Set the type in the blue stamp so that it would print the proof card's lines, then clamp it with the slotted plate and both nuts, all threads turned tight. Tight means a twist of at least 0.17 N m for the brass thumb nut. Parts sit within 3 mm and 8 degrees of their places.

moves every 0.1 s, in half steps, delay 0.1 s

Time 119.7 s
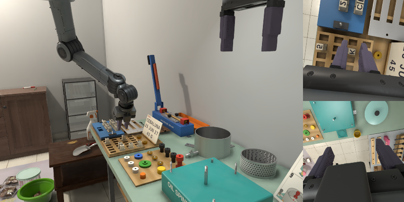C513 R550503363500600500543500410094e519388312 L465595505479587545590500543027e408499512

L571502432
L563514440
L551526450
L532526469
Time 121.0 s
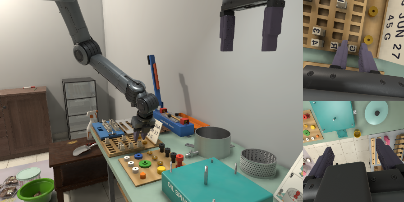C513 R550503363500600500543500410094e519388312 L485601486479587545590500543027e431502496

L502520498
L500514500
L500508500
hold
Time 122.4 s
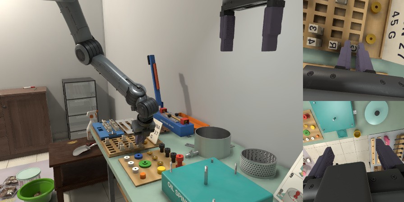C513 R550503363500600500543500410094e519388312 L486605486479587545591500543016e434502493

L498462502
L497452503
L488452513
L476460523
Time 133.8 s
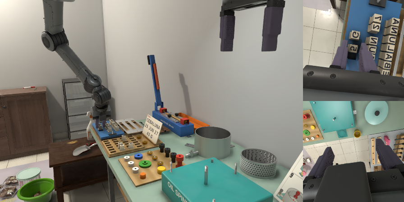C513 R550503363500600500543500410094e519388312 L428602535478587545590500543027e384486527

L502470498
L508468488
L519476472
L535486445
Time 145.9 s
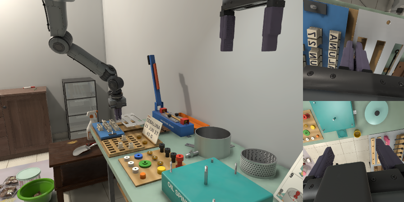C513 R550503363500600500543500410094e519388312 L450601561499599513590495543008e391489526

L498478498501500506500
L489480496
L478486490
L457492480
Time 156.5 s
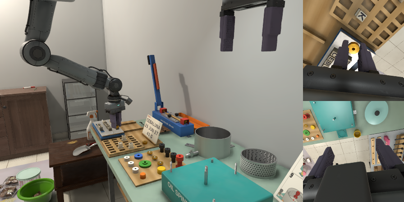C513 R550503363500600500543500410094e519388312 L454597515501600500443500418024e389502467

L476514501500458500500e506496480
L486518501500484500500e505500493
L494514501
L500506500
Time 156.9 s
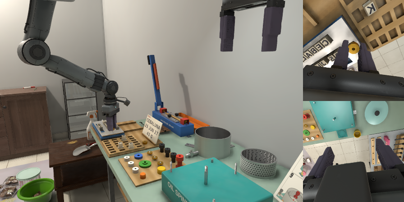C513 R550503363500600500543500410094e519388312 L449600515500600500467500406024e391501461

hold
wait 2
L500502500
L500504500
L500506500
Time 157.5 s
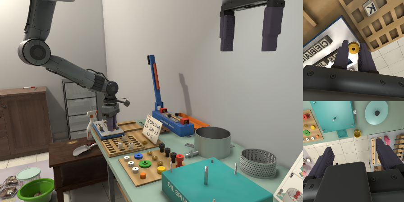C513 R550503363500600500543500410094e519388312 L449601515500600500466500406024e391501462

L500508500
L500510500
L500508500
L500506500
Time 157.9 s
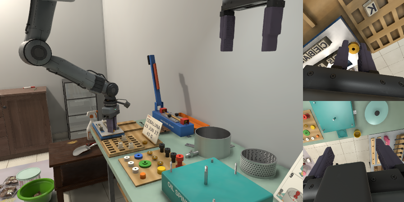C513 R550503363500600500543500410094e519388312 L449603515500600500466500406024e392501462

L500502500
hold
hold
L500502500500544500500
L500502500500588500500
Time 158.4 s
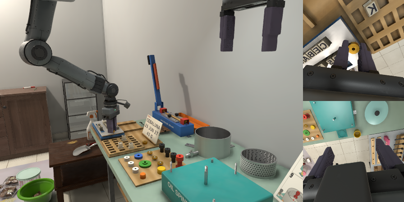C513 R550503363500600500543500410094e519388312 L449603515500600500462500407024e392502462

L500502500500602500500e457496566
L500502500502604500500
L500502500502606500500
L500502500500606500500
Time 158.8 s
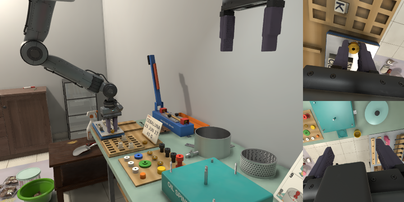C513 R550503363500600500543500410094e519388312 L449603515500600500408500460024e384501475

L500502500500604500500e481488584
L500502500500604500500
L500502500500606500500
L500502500502606500500
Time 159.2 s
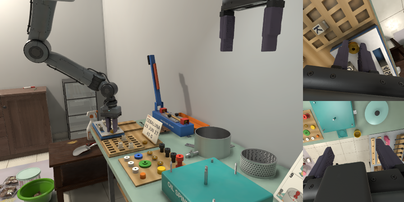C513 R550503363500600500543500410094e519388312 L449603515500600500407500537024e379498492

L500502500502604500500
L500502500500604500500
L500502500500606500500
L500502500500604500500
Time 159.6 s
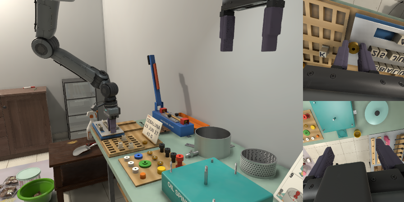C513 R550503363500600500543500410094e519388312 L449603515500600500461500592024e380494509

L500502500500604500500
L500502500502604500500
L500502500502604500500
L500502500500604500500
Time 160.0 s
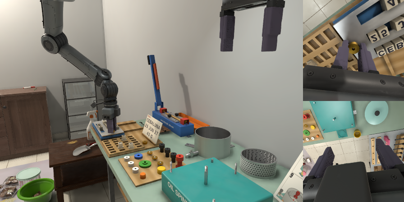C513 R550503363500600500543500410094e519388312 L449603515500600500538500593024e385489523

L500502500500604500500
L500502498502604500500
L500502498502604500500
L500502498500604500500
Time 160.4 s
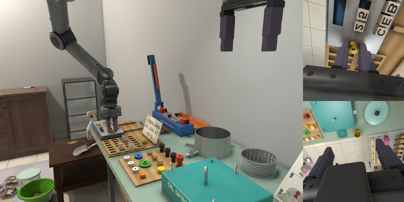C513 R550503363500600500543500410094e519388312 L449603515500600500593500538024e391484532

L500502498500604500500
L500502498500604500500
L500502498500604500500
L500502498500602500500
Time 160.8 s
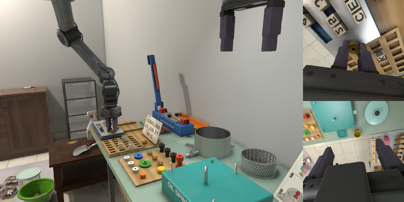C513 R550503363500600500543500410094e519388312 L449603515500600500587500452024e399480540

L500502498500602500500
L500502498500604500500
L500502498500604500500
L500502498500604500500
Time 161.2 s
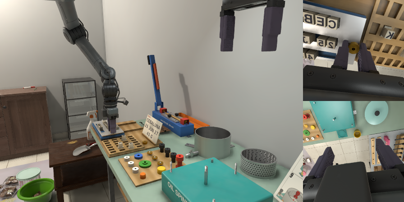C513 R550503363500600500543500410094e519388312 L449603515500600500537500407024e404478542

L500502498500604500500
L500502498500602500500
L500502498502602500500
L500502498502596500500
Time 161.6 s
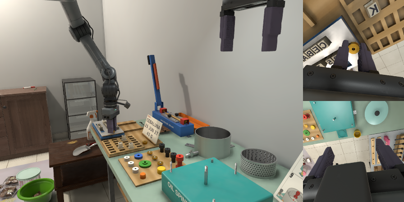C513 R550503363500600500543500410094e519388312 L449603515500600500460500408024e410475545

L500502500500560500500
hold
L500502500500502500500
hold
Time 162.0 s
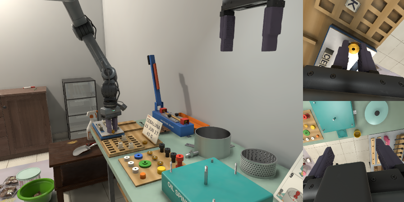C513 R550503363500600500543500410094e519388312 L449603515500600500429500429024e414473547

L500502500500500500510
hold
hold
hold
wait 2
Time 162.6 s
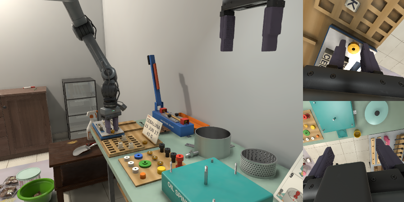C513 R550503363500600500543500410094e519388312 L449604515500600500429500429034e414473547

L500500498500492500500
L500500498500452500500
L500500500500412500500
R500500500 L500500502500394500500
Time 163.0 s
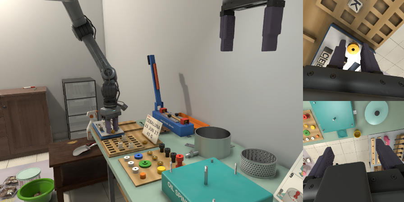C513 R550503363500600500543500410094e519388312 L449604514500600500449500414034e411475546

L500500502500390500500
L500500500500390500500
L500500500500392500500
L500500500500392500500
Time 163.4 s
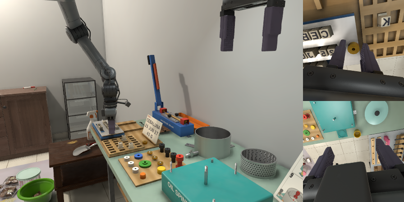C513 R550503363500600500543500410094e519388312 L449604515500600500520500402034e406477543

L500500500500390500500
L500500498500390500500
L500500500500392500500
L502502500500390500500
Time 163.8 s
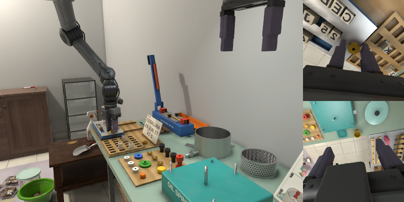C513 R550503363500600500543500410094e519388312 L449603515500600500586500449034e399480539

L502502500500390500500
L500500498500392500500
L498500500502392500500
L500500500502390500500
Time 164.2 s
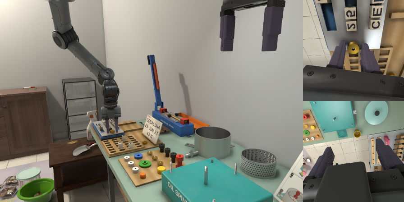C513 R550503363500600500543500410094e519388312 L449604515500600500596500529034e393484534

L502500500500390500500e475518467
L500500500500392500500
L500500502500392500500
L500500498500390500500
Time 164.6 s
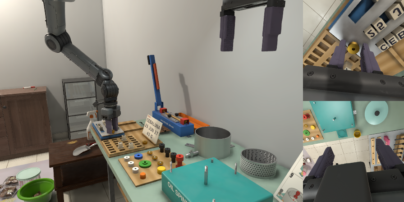C513 R550503363500600500543500410094e519388312 L449604515500600500542500591034e387488526

L500500498500390500500
L500500500500392498500
L500500500500392500500
L500500500500392500500
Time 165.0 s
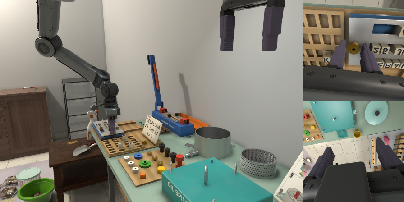C513 R550503363500600500543500410094e519388312 L449603515500600500460500592034e381493512

L502502500502392500500
L500500500502392500500
L502500500500392500500
L500500500500392500500e514514419
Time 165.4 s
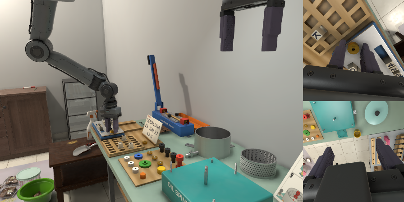C513 R550503363500600500543500410094e519388312 L449604515500600500405500532034e379498494

L500500500500392500500
L500500500500392500500
L502500500502400500500
L502500500502438502500
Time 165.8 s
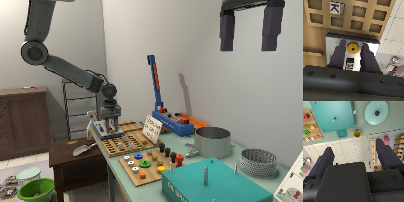C513 R550503363500600500543500410094e519388312 L449604515500600499413500451034e384501475

hold
hold
L500500500500502500482
hold
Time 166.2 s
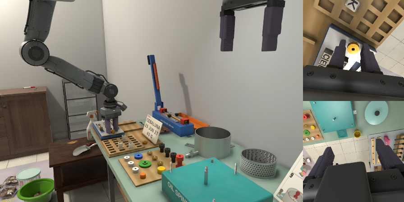C513 R550503363500600500543500410094e519388312 L449604515500600500430500429034e386501470

hold
hold
hold
L500500500
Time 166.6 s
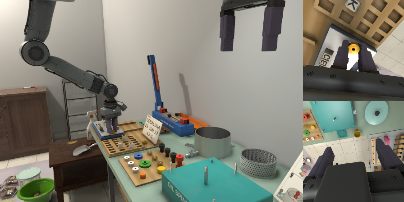C513 R550503363500600500543500410094e519388312 L449604515500600500430500429024e386501470

hold
hold
L500500500500546500500e481496535
L502500500500592500500
L502500500500608500500
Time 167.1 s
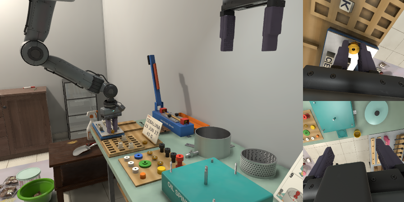C513 R550503363500600500543500410094e519388312 L449604515500600500415500448024e385501473

L502500500500610500500e475488585
L502500500500610500500
L502500500500610500500
L502500500500610500500
